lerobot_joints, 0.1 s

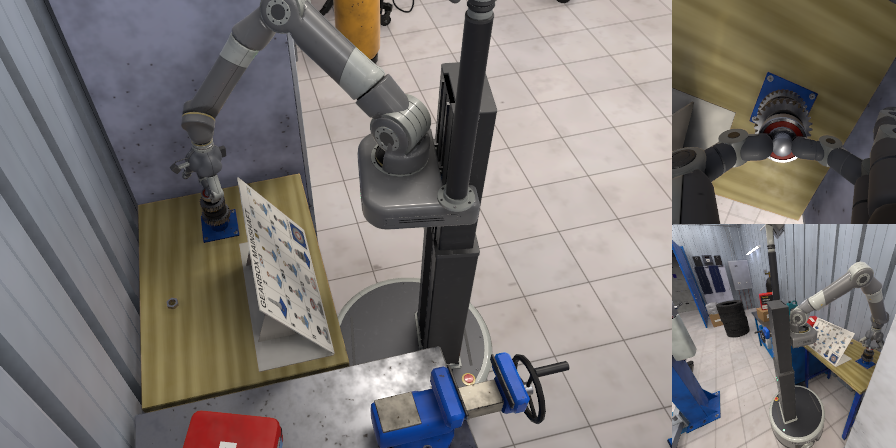R joints 37 48 28 102 -39 37 56, 612 -134 156, 10 6 -99, 51 -86 0, 16, tips 0 -23 152, 30 109 170, 0 17 153, -30 116 164. Torso joints 922. Base. Camera 199 1192 1513, 2 -65 -76, -100 3 -6
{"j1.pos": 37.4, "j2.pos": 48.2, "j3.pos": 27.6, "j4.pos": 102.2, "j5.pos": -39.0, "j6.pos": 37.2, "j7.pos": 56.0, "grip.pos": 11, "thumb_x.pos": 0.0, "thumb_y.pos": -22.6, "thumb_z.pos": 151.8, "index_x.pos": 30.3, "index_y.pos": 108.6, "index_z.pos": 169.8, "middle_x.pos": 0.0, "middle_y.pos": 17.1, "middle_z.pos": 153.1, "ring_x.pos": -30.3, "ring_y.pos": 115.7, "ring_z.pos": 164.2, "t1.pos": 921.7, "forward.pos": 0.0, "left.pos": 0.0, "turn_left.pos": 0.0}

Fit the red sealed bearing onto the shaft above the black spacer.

{"j1.pos": 37.0, "j2.pos": 49.1, "j3.pos": 27.0, "j4.pos": 102.2, "j5.pos": -39.3, "j6.pos": 36.3, "j7.pos": 56.5, "grip.pos": 9, "thumb_x.pos": 0.0, "thumb_y.pos": -21.6, "thumb_z.pos": 153.8, "index_x.pos": 30.3, "index_y.pos": 110.6, "index_z.pos": 168.8, "middle_x.pos": 0.0, "middle_y.pos": 16.1, "middle_z.pos": 155.1, "ring_x.pos": -30.3, "ring_y.pos": 113.7, "ring_z.pos": 166.2, "t1.pos": 920.6, "forward.pos": 0.0, "left.pos": 0.0, "turn_left.pos": 0.0}
